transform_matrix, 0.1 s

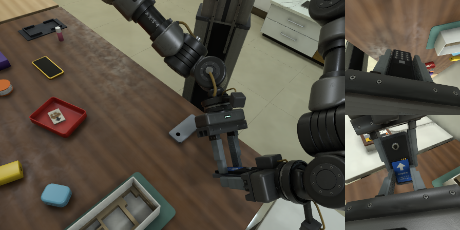R 548 72 131, 74 41 -53, 59 -77 23, 33. L 573 88 126, -30 -48 -83, 59 -77 24, 49. Base. Camera 827 -41 588, -64 -7 -77, -22 97 10
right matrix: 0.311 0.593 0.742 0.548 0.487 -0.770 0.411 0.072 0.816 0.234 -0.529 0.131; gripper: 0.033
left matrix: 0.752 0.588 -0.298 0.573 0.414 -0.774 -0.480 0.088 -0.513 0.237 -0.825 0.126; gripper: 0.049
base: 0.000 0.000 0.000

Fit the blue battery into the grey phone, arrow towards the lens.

right matrix: 0.319 0.590 0.742 0.549 0.490 -0.772 0.404 0.071 0.811 0.235 -0.535 0.130; gripper: 0.000
left matrix: 0.750 0.583 -0.312 0.569 0.402 -0.776 -0.485 0.086 -0.525 0.239 -0.817 0.128; gripper: 0.040
